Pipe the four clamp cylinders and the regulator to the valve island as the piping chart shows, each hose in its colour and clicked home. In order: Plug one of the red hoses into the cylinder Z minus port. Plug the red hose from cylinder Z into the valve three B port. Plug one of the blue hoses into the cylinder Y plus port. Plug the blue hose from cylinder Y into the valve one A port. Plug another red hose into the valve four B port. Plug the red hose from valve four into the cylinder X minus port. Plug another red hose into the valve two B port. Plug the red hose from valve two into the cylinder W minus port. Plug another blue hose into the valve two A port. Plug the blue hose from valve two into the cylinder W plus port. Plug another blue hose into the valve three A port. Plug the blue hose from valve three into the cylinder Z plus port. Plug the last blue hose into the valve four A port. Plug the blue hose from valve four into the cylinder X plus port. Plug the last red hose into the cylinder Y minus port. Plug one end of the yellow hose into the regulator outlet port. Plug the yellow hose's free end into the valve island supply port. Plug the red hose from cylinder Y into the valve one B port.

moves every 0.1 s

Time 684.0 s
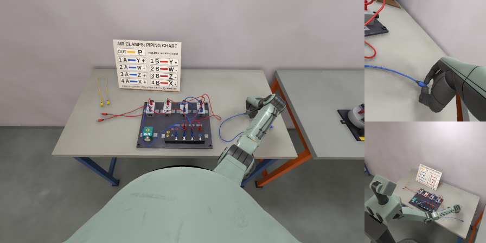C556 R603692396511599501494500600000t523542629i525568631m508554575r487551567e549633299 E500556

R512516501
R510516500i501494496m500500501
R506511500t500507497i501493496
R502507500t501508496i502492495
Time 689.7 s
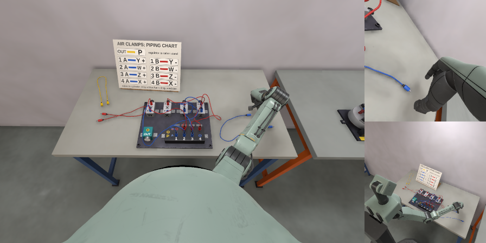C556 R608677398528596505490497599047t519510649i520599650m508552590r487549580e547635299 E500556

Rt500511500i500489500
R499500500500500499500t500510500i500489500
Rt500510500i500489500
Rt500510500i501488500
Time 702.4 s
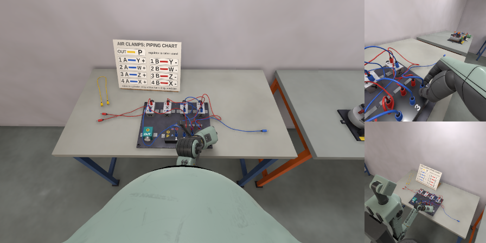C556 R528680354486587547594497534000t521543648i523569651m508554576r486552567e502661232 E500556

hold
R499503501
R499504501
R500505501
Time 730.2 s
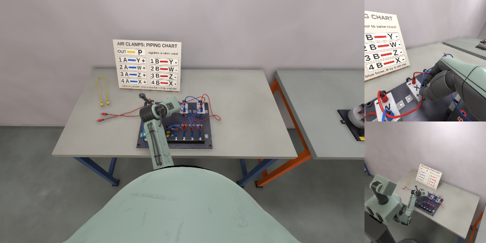C556 R482677395478587544585494552000t520544649i521571651m509555576r487552567e495658272 E500556

R500503500
R500501500t501512496
hold
hold
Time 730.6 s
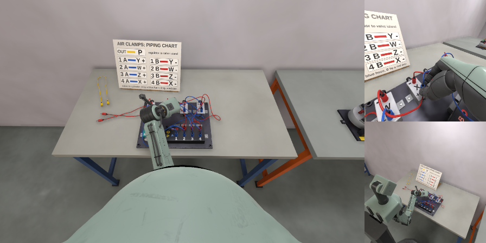C556 R482678395478587545585494552000t520544649i521571651m509555576r487552567e495658272 E500556

hold
R501500499499500501500
R502501499498500502500
R504501496498500502500
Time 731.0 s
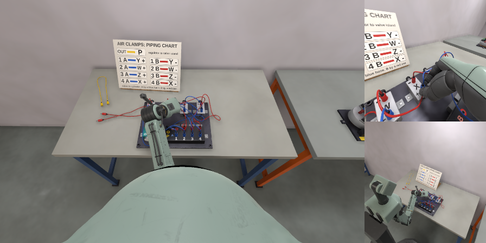C556 R482678394477587543585497552000t520544649i521571651m509555576r487552567e495658272 E500556

R506501493
R507500490
R507499490
R506499491
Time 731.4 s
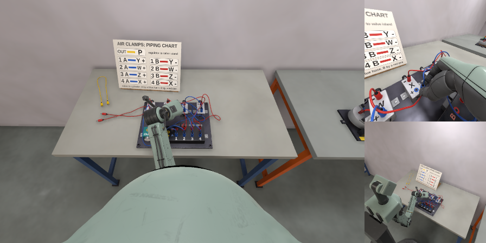C556 R485678390476587543585498552000t520544649i521571651m509555576r487552567e497659268 E500556

R504499493
R502497497t501513496i502486496
R500493501t501512496i502487496
R497493504
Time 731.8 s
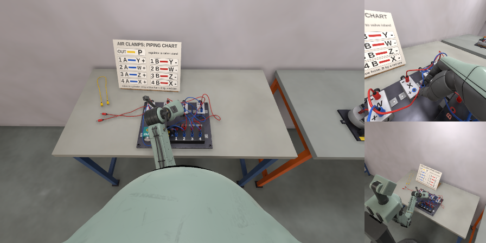C556 R486676389476587543585498552000t520544649i521571651m509555576r487552567e497659267 E500556

R495496508
R494498510
R493500511
R494502509
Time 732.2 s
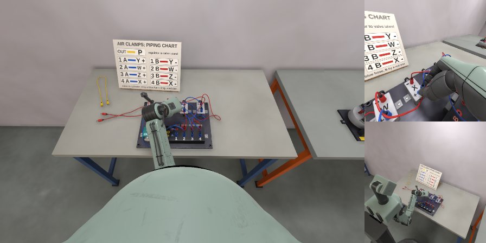C556 R483676393476587543585498552000t520543649i521570651m509555576r487552567e495658272 E500556

R495504507
R497505504
R499504501
R500502500
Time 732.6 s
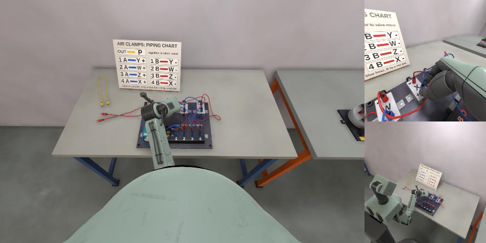C556 R482678395476587543585498552000t520543649i521570651m509555576r487552567e495658273 E500556

hold
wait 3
R500501500
R500502500
R500503500
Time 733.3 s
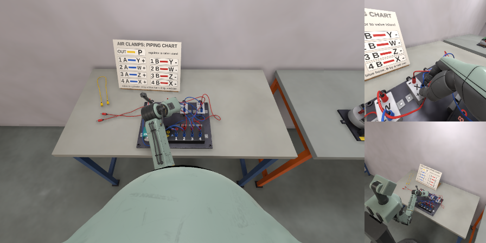C556 R482678395476587543585498552000t520543649i521570651m509555576r487552567e495658273 E500556

R500503500500499499500
R500503500
R500502500500500500500
R500503500
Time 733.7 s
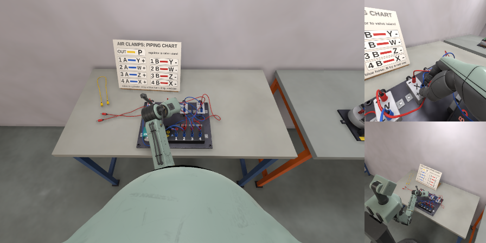C556 R482679395476587543585497553000t520544649i521570651m509555576r487552567e495658272 E500556

R500503500
R500503500t501515496i502485495
Rt501517495i503483494
R499503500t501519494i503481493
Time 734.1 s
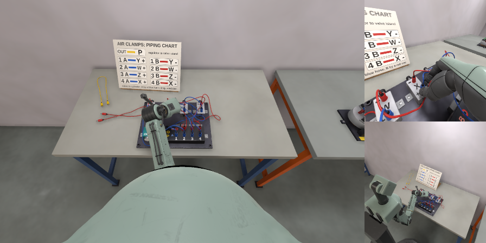C556 R482679395476587543585497553000t520544649i521570651m509555576r487552567e495658272 E500556

Rt502521493i504479493
R500503500t502523492i504478492
Ri504477491
hold
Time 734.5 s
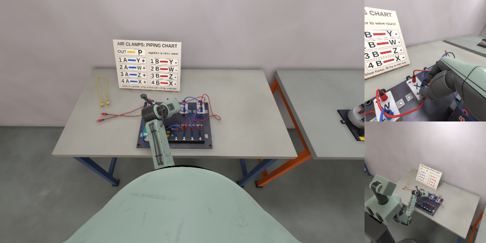C556 R482679395476587543585497553000t519544649i522570651m509555576r487552567e495658272 E500556

hold
hold
R500504500
R500505500
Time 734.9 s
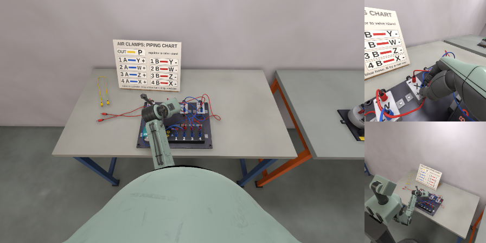C556 R482680395476587543585497553000t519544649i521570651m509555576r487552567e495658272 E500556

R500506500
R500507500
R500508500
hold
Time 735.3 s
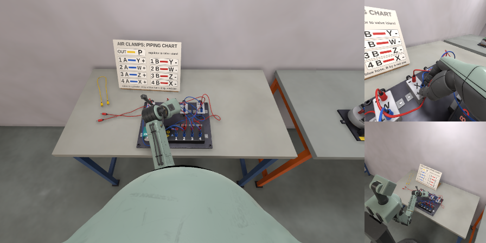C556 R482680395476587543585497553000t520544649i521570651m509555576r487552567e495658272 E500556

hold
hold
R499503500t502521492i504479492m500499501r500499501
R499500501t501511496i502489496m500498505r500498505
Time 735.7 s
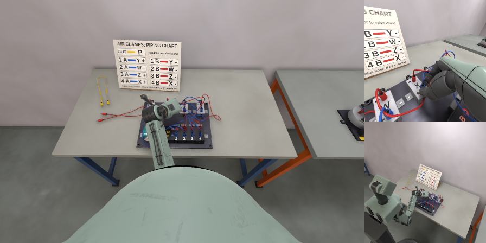C556 R482680395476587543585497553000t519544649i522570651m509554576r487552568e495658272 E500556

Rt500499499i500500499m499498510r500497510
Rt500495499i499504499m499499511r500499508
R500500500t500494499r500499507
R500499501t500495500i499503499m500499504r500499504
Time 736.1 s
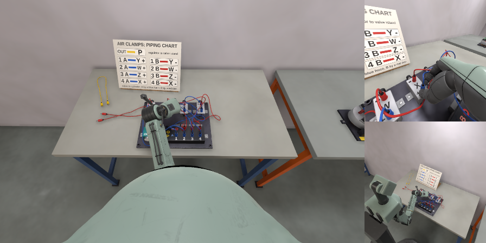C556 R482680395476587543585497553005t519539648i521574650m508552588r487549578e495658272 E500556

R500498501t500498501m500500502
R500499501i500501500
R500499501i500500501
hold
Ri500499500
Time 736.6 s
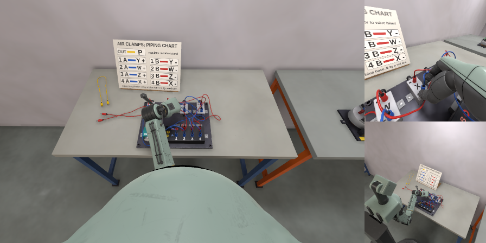C556 R482680396476587543585497553006t519538649i521574650m508552589r487548580e495658273 E500556

hold
Rt500504500i500497500
Rt500507499i500495500
hold
Rt500501500i500498500
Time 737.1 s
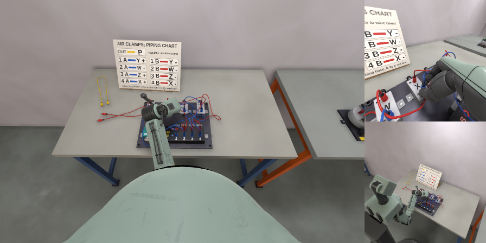C556 R482680396476587543585497553001t519542649i521572651m508552589r487548580e495658273 E500556

Rt501514496i502486496m500500499r500500499
Rt503527490i505474489m500500496r500500496
Rt505537484i507465483
Ri506465483m500500496r500500496
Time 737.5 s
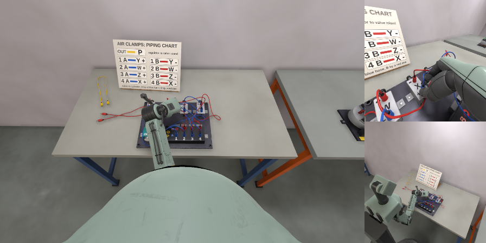C556 R482680395476587543585497553000t519543649i523569650m508552586r487548576e495658273 E500556

Rm500500496r500500497
Rm500500496r500500497
Rm500500496r500500497
Rm500500496r500501497
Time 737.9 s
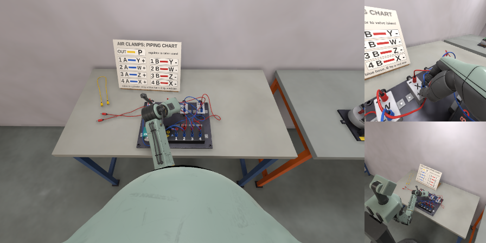C556 R482680396476587543585497553000t518543649i522569650m508552581r487548572e495658273 E500556

R500501500
R500503500m500500497r500501497
R500504500m500501497r500501497
R500506500
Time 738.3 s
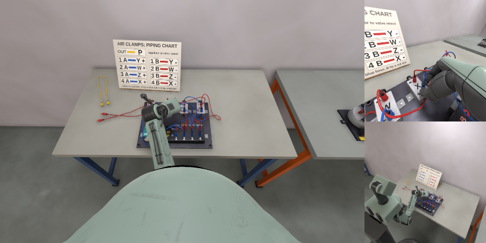C556 R482680396476587543585497553000t518544649i522569650m508553577r487550569e495658273 E500556

R500509501
R500510500m500501499r500502499
R500512500
R500512501
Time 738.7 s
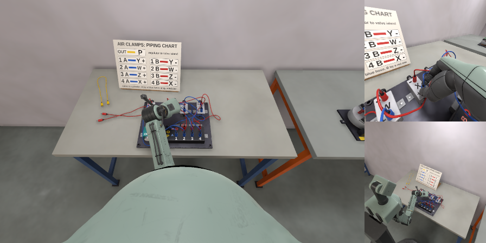C556 R482681396476587544585497553000t519544649i522569650m508554576r487552567e495658273 E500556

R500513500
hold
R500509501
hold
hold
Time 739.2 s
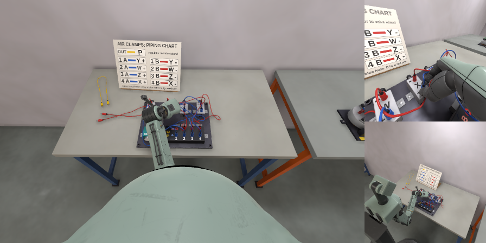C556 R482682396476587544585497553000t519544649i522569650m508554576r487552567e495658273 E500556

R500504501t504532486i505469485m500499501r500499501
R500500501t502516494i502484493m500499506r500498505
R500499501t501498499i499502499m500499510r500500508
R500499500t501491500i498508500m500499511r500498510
